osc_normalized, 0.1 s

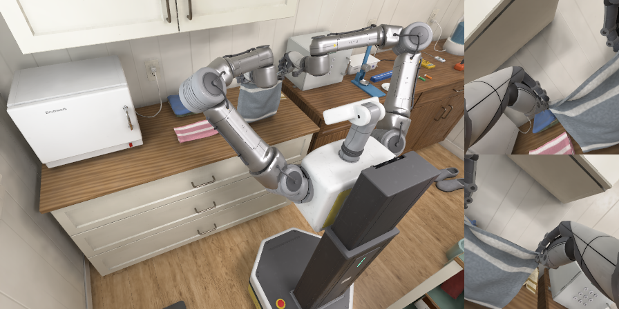R 598 -82 757, 50 0 -86, 86 0 50, 0, tips 18 48 134, 25 65 134, 6 57 138, -11 55 132. L 597 120 756, 50 0 -87, -87 0 -50, 0, tips 18 -45 134, 26 -59 136, 6 -49 134, -11 -51 131. Base. Camera -358 633 1375, 63 -31 -71, -42 -91 3

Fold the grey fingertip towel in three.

[-0.067, -0.020, 0.050, -0.005, -0.015, 0.001, 1.00, 0.000, 0.000, 0.000, 0.000, 0.000, 0.000, 0.000, 0.000, 0.000, 0.000, 0.000, 0.000, -0.072, -0.017, 0.048, 0.000, -0.013, 0.000, 1.00, 0.000, 0.000, 0.000, 0.000, 0.000, 0.000, 0.000, 0.000, 0.000, 0.000, 0.000, 0.000, 0.000, 0.000, 0.000]
